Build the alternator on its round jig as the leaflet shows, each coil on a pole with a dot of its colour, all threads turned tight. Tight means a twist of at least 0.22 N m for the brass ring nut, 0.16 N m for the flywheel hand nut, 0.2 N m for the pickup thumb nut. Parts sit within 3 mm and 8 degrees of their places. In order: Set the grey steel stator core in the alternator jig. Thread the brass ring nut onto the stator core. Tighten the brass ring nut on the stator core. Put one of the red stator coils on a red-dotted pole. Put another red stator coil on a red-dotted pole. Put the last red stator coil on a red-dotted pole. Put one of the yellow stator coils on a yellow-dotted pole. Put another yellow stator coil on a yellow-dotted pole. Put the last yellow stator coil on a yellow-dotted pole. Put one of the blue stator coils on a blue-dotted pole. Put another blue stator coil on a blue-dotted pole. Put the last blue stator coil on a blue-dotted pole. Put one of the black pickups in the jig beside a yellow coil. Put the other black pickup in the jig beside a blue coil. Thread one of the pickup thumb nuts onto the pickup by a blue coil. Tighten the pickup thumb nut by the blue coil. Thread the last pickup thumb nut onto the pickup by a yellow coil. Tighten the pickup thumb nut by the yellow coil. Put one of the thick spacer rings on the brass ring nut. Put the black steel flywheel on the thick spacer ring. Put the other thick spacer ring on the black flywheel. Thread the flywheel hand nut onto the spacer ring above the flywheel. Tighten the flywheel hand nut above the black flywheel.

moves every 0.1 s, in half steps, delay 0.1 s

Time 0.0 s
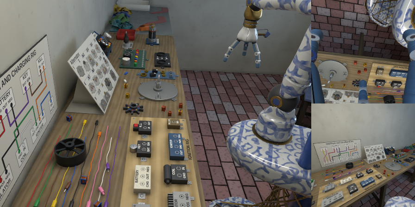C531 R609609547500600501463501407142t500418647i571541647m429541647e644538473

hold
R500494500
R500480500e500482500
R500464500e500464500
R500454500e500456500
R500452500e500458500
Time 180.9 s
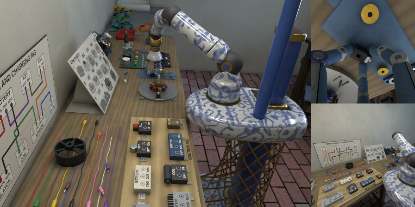C531 R511675638500600500595500532031t500471646i518510648m482510648e526570569

Ri493496498m507496498
Ri492496498m507497499
Rt500501500
Rt500502499i490497496
Rt500503499i488497495
Rt500504499i487498495
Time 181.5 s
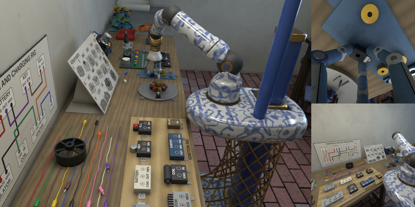C531 R511675638500600500595500532025t500471647i514507648m484508649e526570569

Rt500505499
hold
R502490496500496500500
R503468488500490500500
R505458482500466500500
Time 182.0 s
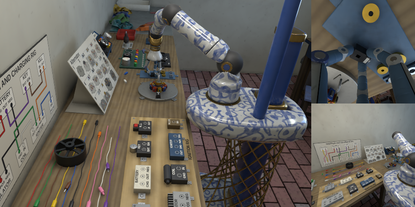C531 R511673637500600500594500534025t500472647i512509648m482508650e527569568

R506468477500426500500
R508480477498398500500
R507486479498390500500
R507488479498388500500
R507490479498390500500
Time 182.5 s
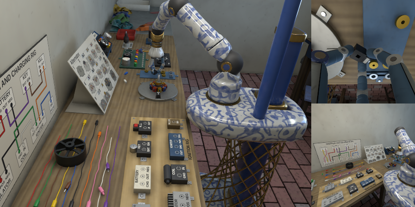C531 R513666631500600500543500590025t500473647i512509648m482508650e533559566

R505490482498390500500
R505490482498388500500
R505492482496388502500
R507492481496390502500
R505492484498388502500
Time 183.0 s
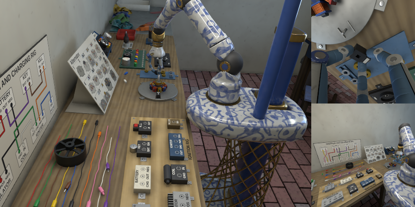C531 R514664626500600498445502583025t500473647i512509648m482508650e541552568

R505492482498388502500
R505492482496390502500
R507492481496390504500
R507494481498390504500
R505492482498388504500
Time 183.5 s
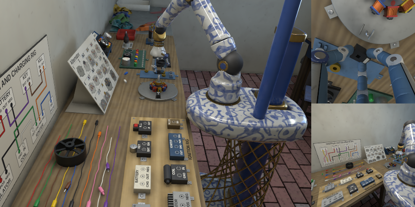C531 R515662621500600497400499495025t500473647i512509648m482508650e550547571

R505492480498390504500
R505492480496390504500
R506494477498390504500
R506494475498390504500
R504500474498400504500
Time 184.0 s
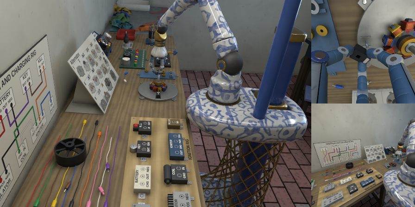C531 R516660616500600496453496412025t500473647i512509648m482508650e558544574

R502512476498424504500
R501516482498452502500
R499508492
hold
R500500500500500500500
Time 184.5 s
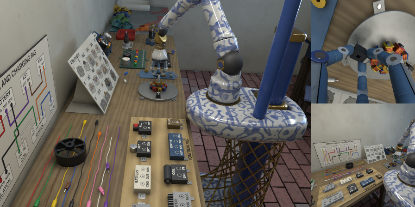C531 R517662611500600495501495400025t500473647i512509648m482508650e562543575

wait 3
R500498500500498502500
R504500500503492512500
R506502502503486520500
R506504502501490516500
R502508500
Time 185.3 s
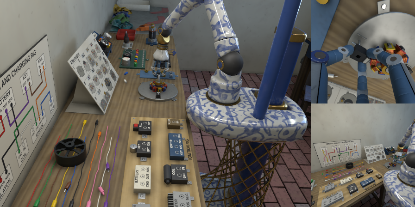C531 R517662611491600496508497400025t500473647i512509648m482508650e566542576

R498510500
R500510500
R500510500
R500510500
R500510500
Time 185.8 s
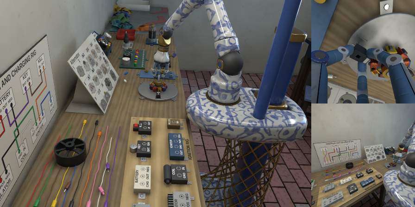C531 R517665611490599496509497400025t500473647i512509648m482508650e566543577

R500510500
R500510500
R500510500
R500510500
R500510500
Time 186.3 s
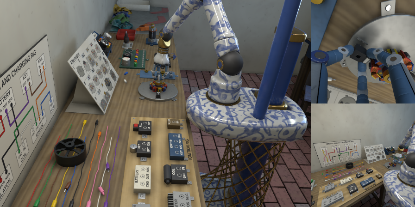C531 R517668612490599496508497400025t500473647i512509648m482508650e565545579

R500510500
R500510500
R500510500
R500510500
R500510500
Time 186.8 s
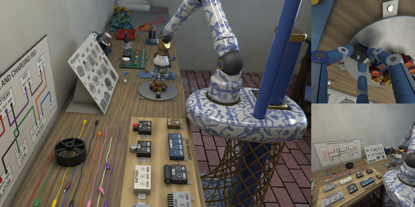C531 R517671611490599496508497400025t500473647i512509648m482508650e564546580

R500508500
R500504500
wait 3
Rt500491500i505503500m494504501
Rm495503500
Rt500491499
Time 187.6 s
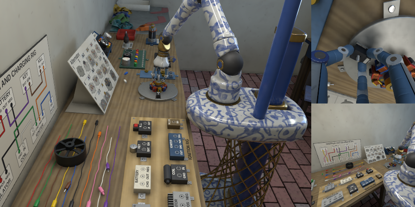C531 R517672611490599496508497400027t500471647i512509648m481508650e564547581

Rt500496500i505502499m496503499
Rt500501500i505502499m496504499
Ri505502499
Ri506502500m498502499
Rt500502500m500501498
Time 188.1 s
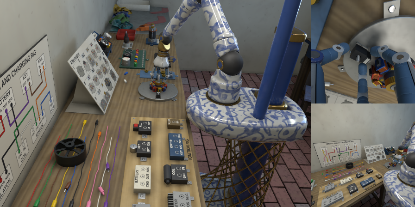C531 R517672611490599496508497400042t500464646i519513647m475513649e564547581

hold
Rm501500498
hold
Ri501500499
R500496500t500503500i503502499m498502500
R500478500
R502458504500502500500
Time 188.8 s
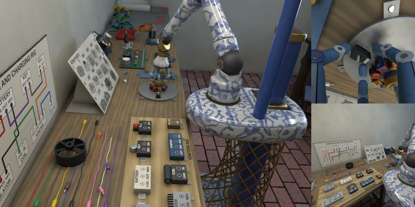C531 R517672611490599496508497400044t500467646i524514646m475514646e564547581

R506452524500516498500e507480479
R507456548500536496500m499500500
R509460570497560492500
R512464583497578490500
R514476585499582490500
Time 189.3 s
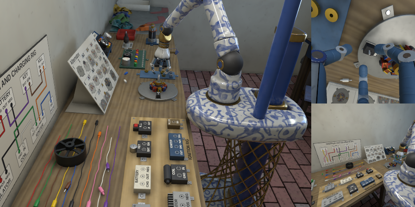C531 R519661621492600498482496402046t500469646i527516646m473516647e565544577

R512490581501576490500
R511512563501560492500
R507530542502540496500
R504524522504520498500
hold
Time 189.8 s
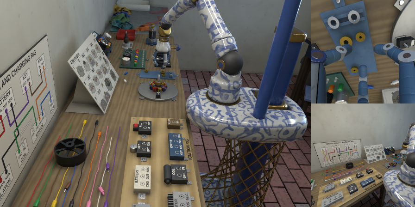C531 R523661639499600499429499430046t500469646i527516646m473516647e559551583

hold
R500500500500500500500
hold
hold
R510518495t500502500i498499500m503499500
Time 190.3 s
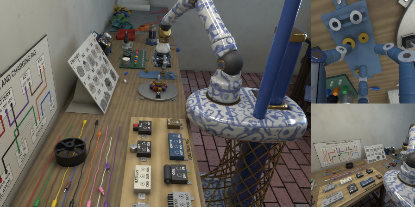C531 R523662640499600500427500432046t500469646i527516646m473516647e558552583

R518538493t500501500m503499500
R518550495t500507498i491494497m510494497
R512550497t500503500i497498500m502498500
R508544497t500505499i494496498m506496498
R504530500t500499501i502501501m498501501
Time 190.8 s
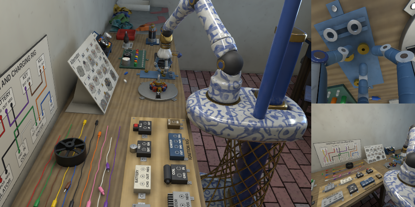C531 R526672639499600500427500432033t500474645i521512645m479512645e558555586

R502516500i502501501
Rm497502501
hold
hold
Rt500505500i496498500m504498500
Rt500510500i491495500m509495500
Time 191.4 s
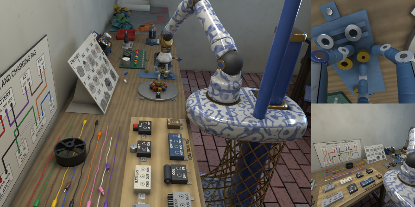C531 R526676639499600500427500432036t500473646i523513646m477513646e557557587

Rt500504500i497498500m503498500
Rt500504499i495497498m505497498
Rt500507497i490494495m510494495
Rt500511495i486492493m514492493
Rm512493494
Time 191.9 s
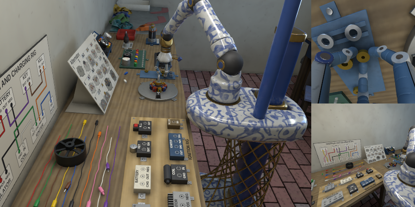C531 R526676639499600500427500432021t500481646i516509645m484509645e557557587

Rt500509496i488494495
hold
hold
R495480488500488500500i488494494
R490460475500470500500
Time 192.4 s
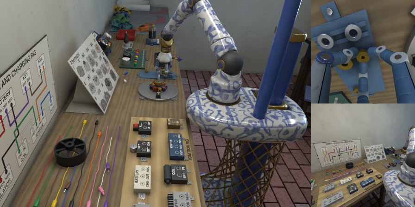C531 R526676639499600500427500432019t500482645i516508646m485509645e557557587

R487458463500438500500
R485466459500410500500
R485472457500396498500
R487476459500396498500
R485480461498396500500
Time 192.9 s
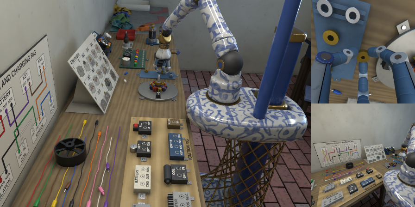C531 R523667630499600501481501402019t500482645i516508646m485509645e562549582

R485480461498394500500
R485480457500394500500
R485480455500398500500e541494511
R485486457498418498500e544504523
R487492465498442500500e532508520
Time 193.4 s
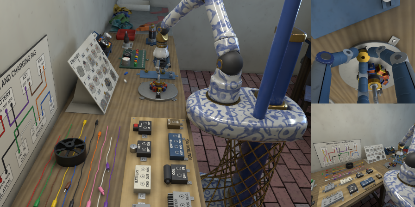C531 R518661618499600501571501429019t500482645i516508646m485509645e569545582

R490496477500468500500e517504511
Re506502506
R500500500498500500500
hold
R500500500
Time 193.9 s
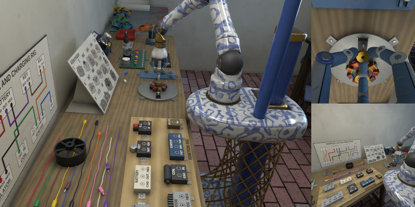C531 R516660614500600501587501451019t500482645i516508646m485509645e574546585

Ri487494494m510493495
hold
hold
R502500498
hold
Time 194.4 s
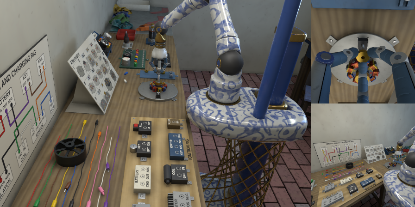C531 R516660614499600500587500451019t500482645i515509646m484508645e574547585

R500500500
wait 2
R500502500
R500506500
R500508500e505508510
R500508500e509512513
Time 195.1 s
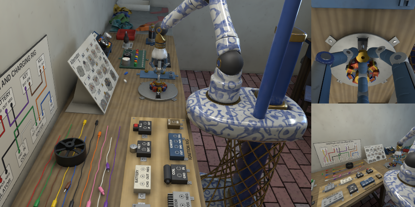C531 R517661613500600500587500451019t500482645i515509646m484508645e574547585

R500510502e507512512
R500510502e505510512
R498508500e507510512
R500508500e507510512
R500510500e507510512
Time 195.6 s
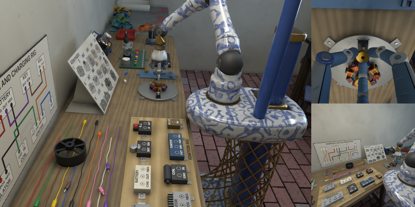C531 R516663614499600500587500451019t500482645i515509646m484508645e575550588

R500510500e507510512
R500510500e507510512
R500508500e507510510
R500508500e505508508
R500508500
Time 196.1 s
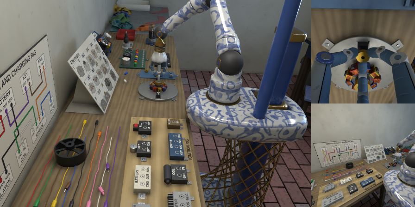C531 R516666614499600500587500451019t500482645i515509646m484508645e577553592

R500508500
R500510500
hold
R500502500
Rt500508497i488493493m512494494
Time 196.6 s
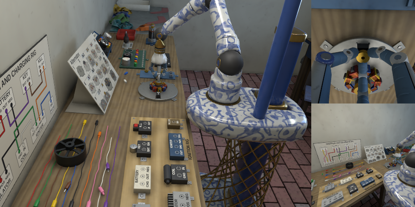C531 R516668614499600500587501451019t500482645i515509645m484509645e577554593

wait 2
R500502500500516502500t500510495i485491491m515492492
R500502500500536502500t500511495
R500502500500558500500i484491491m515491492
R500502500500574500500
R500502500500592500500
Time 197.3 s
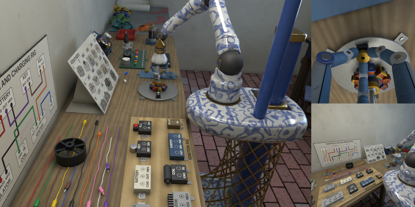C531 R516668614499600500568501426019t500482645i515508645m485509645e575553591

R500502500500604500500
R500502500498612500500
R500502500498612500500
R500502500500612500500
R500502500500610498500
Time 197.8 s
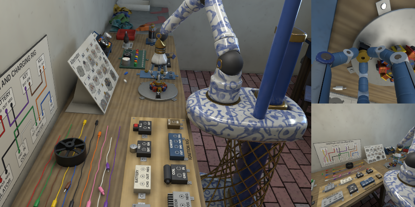C531 R516668614498600500479500402019t500482645i515508645m485509645e569549585

R502502500500612500500i483493491m514489492
R502502500500612500500
R502502500498610500500
R500502500498612500500
R500502500498612500500
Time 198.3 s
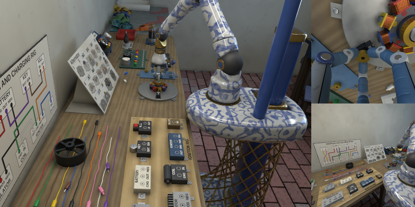C531 R516668614498600500406498466019t500483645i515509645m485509645e561546578

R502502500500612500500
R502502500500612500500
R502502500498610500500
R502502500498612500500
R500502500498610498500e477502484
